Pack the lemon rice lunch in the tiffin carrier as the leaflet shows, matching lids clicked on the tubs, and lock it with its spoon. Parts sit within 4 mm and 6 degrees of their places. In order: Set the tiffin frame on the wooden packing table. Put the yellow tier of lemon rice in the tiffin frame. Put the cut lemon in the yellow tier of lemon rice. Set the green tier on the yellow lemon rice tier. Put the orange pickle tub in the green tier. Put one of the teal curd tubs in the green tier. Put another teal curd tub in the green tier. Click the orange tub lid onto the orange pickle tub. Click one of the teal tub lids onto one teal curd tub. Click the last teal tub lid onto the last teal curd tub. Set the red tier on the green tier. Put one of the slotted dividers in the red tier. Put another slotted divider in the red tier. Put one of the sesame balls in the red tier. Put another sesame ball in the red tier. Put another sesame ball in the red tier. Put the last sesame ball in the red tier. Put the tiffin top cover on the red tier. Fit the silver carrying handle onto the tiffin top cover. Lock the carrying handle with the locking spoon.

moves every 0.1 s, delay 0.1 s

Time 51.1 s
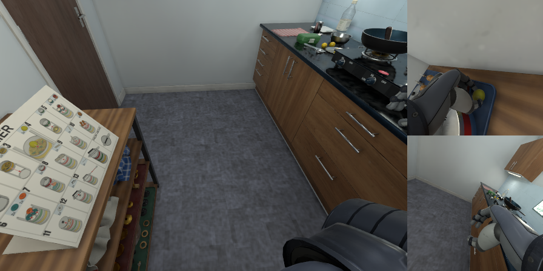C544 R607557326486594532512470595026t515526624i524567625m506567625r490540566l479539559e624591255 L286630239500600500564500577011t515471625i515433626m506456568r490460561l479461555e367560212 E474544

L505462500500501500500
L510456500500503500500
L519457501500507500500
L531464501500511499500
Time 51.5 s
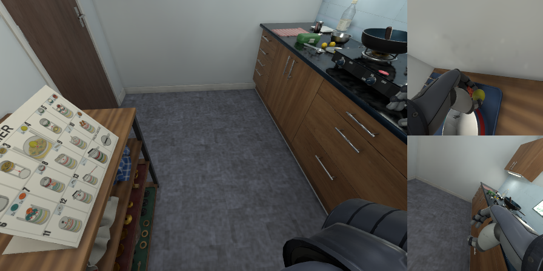C544 R607557326486594532512470595026t515526624i524567625m506567625r490540566l479539559e624591255 L288616239499600500565500576011t515471625i515433626m506456567r490459559l479459554e366555206 E474544

L540473502500514499500
L545482502500516500500
L546487502500517500500
L544489502500517499500
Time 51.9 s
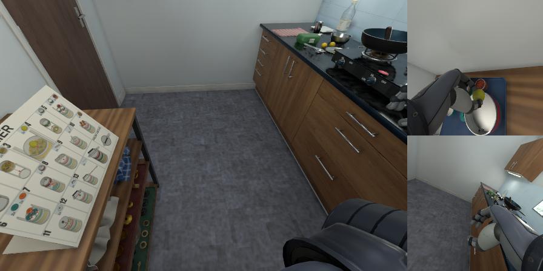C544 R607557326486594532512470595026t515526624i524567625m506567625r490540566l479539559e624591255 L306602240499600500581501559011t515471625i515433626m506456567r490459559l479459554e370553183 E474544

L539489503500515499500
L531489502500511499500
L520491501500507499500
L509496501
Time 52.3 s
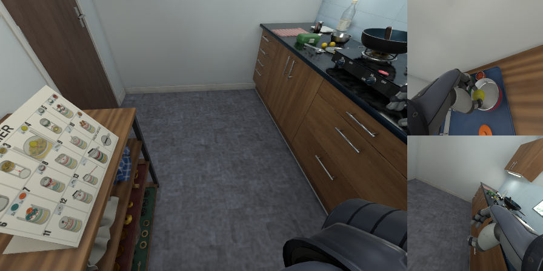C544 R607557326486594532512470595026t515526624i524567625m506567625r490540566l479539559e624591255 L320598240499600500590501544011t515471625i515433626m506456567r490459559l479459554e373555176 E474544

hold
hold
hold
hold
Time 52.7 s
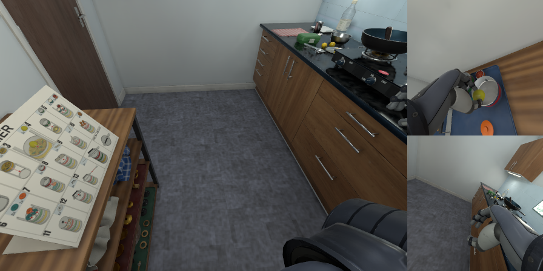C544 R607557326486594532512470595026t515526624i524567625m506567625r490540566l479539559e624591255 L322597240500600500591500541011t515471625i515433626m506456567r490459559l479459554e374555175 E474544

hold
B500500507
B500500520
R499500500 L499500498 B500500536
B500500549
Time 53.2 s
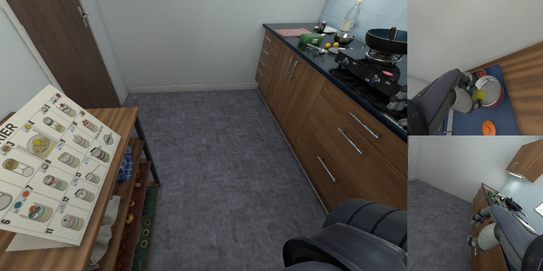C544 R607557326486594532512470595026t515526624i524567625m506567625r490540566l479539559e623591257 L322597240500600500591500541011t515471625i515433626m506456567r490459559l479459554e374555172 E474544

R499499500 B500500560
R499500501 L500500499 B500500568
B500500572
L500500499 B500500573
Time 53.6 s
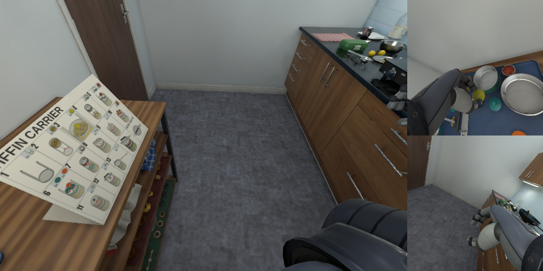C544 R607557326486594532512470595026t515526624i524567625m506567625r490540566l479539559e624591255 L322597240500600500591500541011t515471625i515433626m506456567r490459559l479459554e374555175 E474544

B500500572
B500500568
B500500560
B500500549
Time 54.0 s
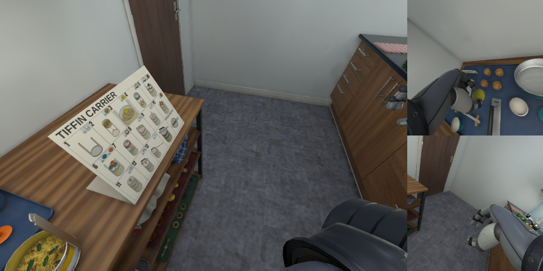C544 R607557326486594532512470595026t515526624i524567625m506567625r490540566l479539559e623591258 L322597240500600500591500541011t515471625i515433626m506456567r490459559l479459554e375555172 E474544

L501499501 B500500537
R501500500 B500500523
R501500499 L501500502
R502500499 L500500502
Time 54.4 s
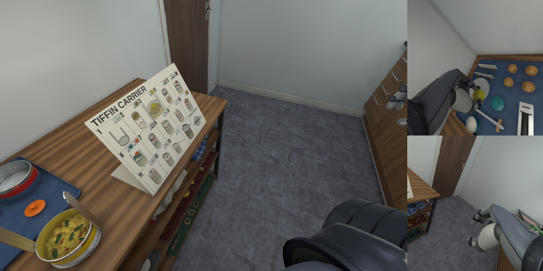C544 R607557326486594532512470595026t515526624i524567625m506567625r490540566l479539559e624591255 L322597240500600500591500541011t515471625i515433626m506456567r490459559l479459554e374555174 E474544

hold
hold
L500500500
hold
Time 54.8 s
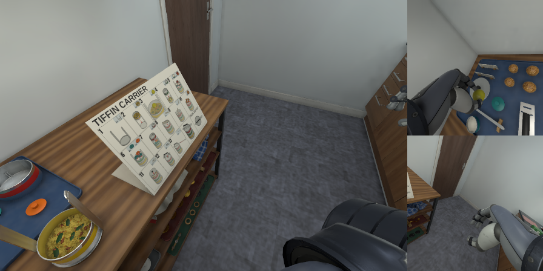C544 R607557326486594532512470595026t515526624i524567625m506567625r490540566l479539559e624591255 L322597240500600500591500541011t515471625i515433626m506456567r490459559l479459554e374555175 E474544

hold
E503500
E519502
E548504
E582507
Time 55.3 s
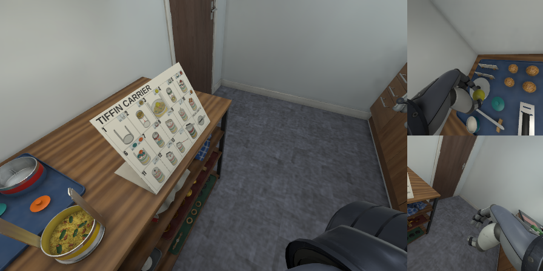C545 R611557322487594532516470594026t515526624i524567625m506567625r490540566l479539559e625591250 L322597247500600500593500538011t515471625i515433626m506456567r490459559l479459554e372555180 E476544

E613509
E632510
E638511
E629510
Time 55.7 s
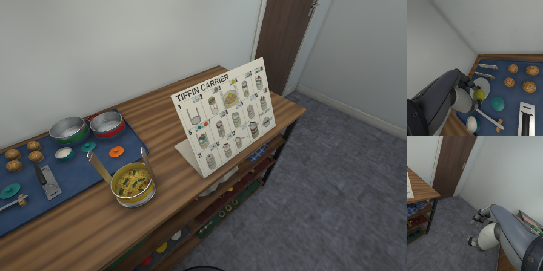C547 R641556262503594535556470577026t515526624i524567625m506567625r490540566l479539559e620590193 L350596327500600500600500491011t515471625i515433626m506456567r490459559l479459554e363554245 E503547

E606508
E571505
hold
hold
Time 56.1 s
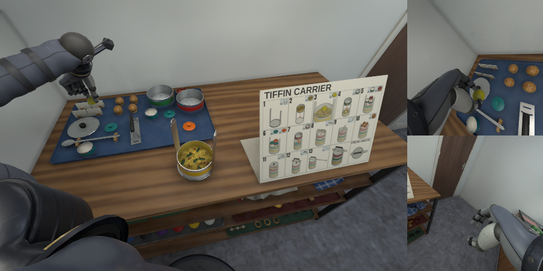C549 R641556201518594530584470546026t515526624i524567625m506567625r490540566l479539559e593590146 L405595382500600500587500450011t515471625i515433626m506456567r490459559l479459554e382553302 E528549

hold
hold
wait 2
L501500499
L506499497500501500500
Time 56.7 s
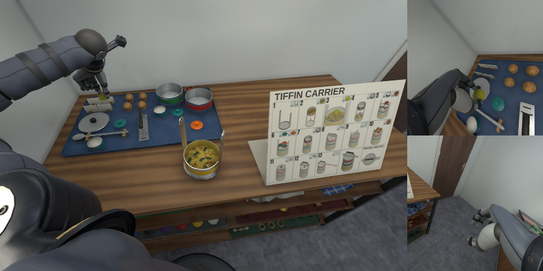C549 R640556197519594530585470543026t515526624i524567625m506567625r490540566l479539559e591590144 L410595385500600500585500448011t515471625i515433626m506456567r490459559l479459554e384553306 E530549

L514498493500502500500
L525496487500504500500t501493498i501508498r499499500
L534494482500506500500
L541491478500507500500
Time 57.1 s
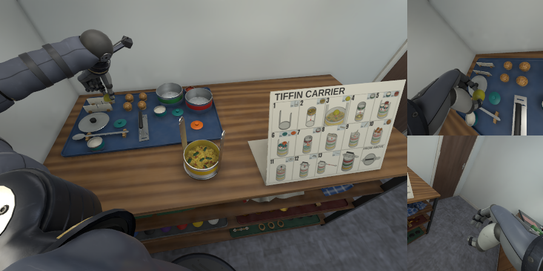C549 R640556197519594530585470543026t515526624i524567625m506567625r490540566l479539559e591590144 L419594380500600501582500443011t515471625i515433626m506456567r490459559l479459554e385553306 E530549

L545488476500508500500
L546487475499508500500
L547487475499508500500
L547487476500508500500
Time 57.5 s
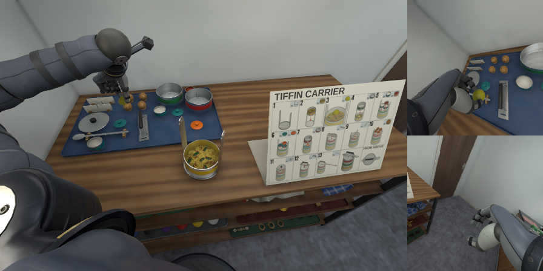C549 R640556197519594530585470543026t515526624i524567625m506567625r490540566l479539559e591590144 L436589371500600501576501435011t515471625i515433626m506456567r490458559l479459554e387552310 E530549

L546486476500508500500
L546487476499508499500e521484522
L546487476499508499500e524474522
L545487476500508500500e528470522
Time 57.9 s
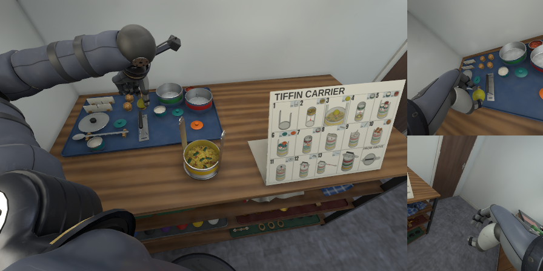C549 R640556197519594529585470543026t515526624i524567625m506567625r490540566l479539559e591590144 L459583359500600501566501425011t515471625i515433626m506456567r490458559l479459554e398544322 E530549

L546488475500508500500e532467521
L547489475499508500500e536460518
L547490475499508500500e540455514
L547493475499508500500e543453509
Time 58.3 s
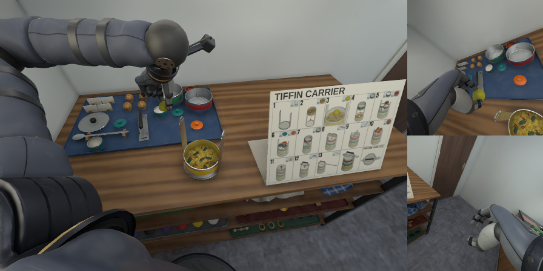C549 R640556197519594530585470543026t515526624i524567625m506567625r490540566l479539559e591590144 L476579350499600501558501419011t515471625i515433626m506456567r490458559l479459554e409533328 E530549

L547497475500508499500e546457506
L543506477500508499500e546472507
L538515480499507500500e544487510
L526528487499505500500e535502512
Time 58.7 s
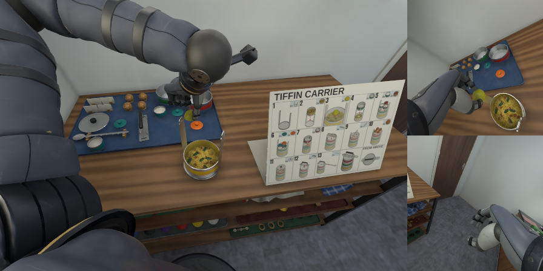C549 R640556197519594530585470543026t515526624i524567625m506567625r490540566l479539559e590590144 L497581339499600501547501412011t515471625i515433626m506456567r490458559l479459554e433515333 E530549

L513539494e524512512
L504544498
L500542499
L500533500
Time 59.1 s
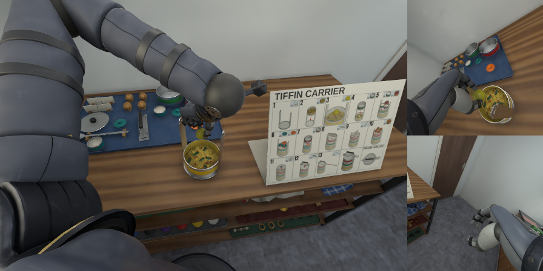C549 R640556197519594530585470543026t515526624i524567625m506567625r490540566l479539559e591590144 L501596337499600501546501411011t515471625i515433626m506456567r490458559l479459554e441519337 E530549

L500524500
L500512500
L499504500
hold
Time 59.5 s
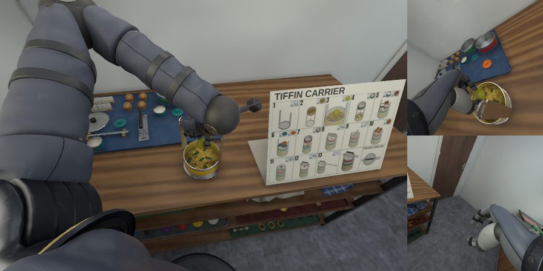C549 R640556197519594530585470543026t515526624i524567625m506567625r490540566l479539559e591590144 L501604337500600501546501411011t515471625i515433626m506456567r490458559l479459554e444525340 E530549

hold
hold
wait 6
L499505499
L499510499500501500500
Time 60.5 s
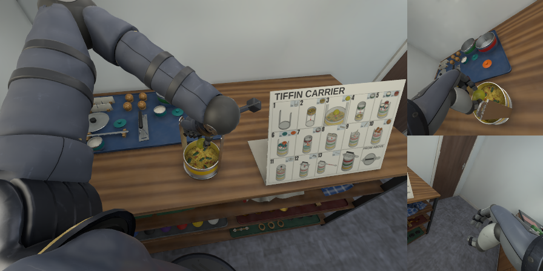C549 R640556197519594530585470543026t515526624i524567625m506567625r490540566l479539559e591590144 L501604337500600501546501411011t515471625i515433626m506456567r490458559l479459554e444525340 E530549

L499517499
L500522500e506509505
L500524500e508511505
L500524500e508513505
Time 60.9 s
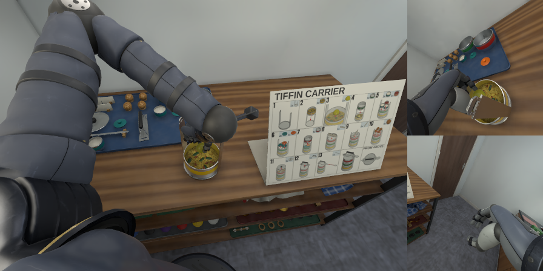C549 R640556197519594530585470543026t515526624i524567625m506567625r490540566l479539559e591590144 L500611336500600501545501411011t515471625i515433626m506456567r490458559l479459554e446529342 E530549

L500523500e506513505
L500519500e505511504
L499514500e503511503
L500509500e499511503
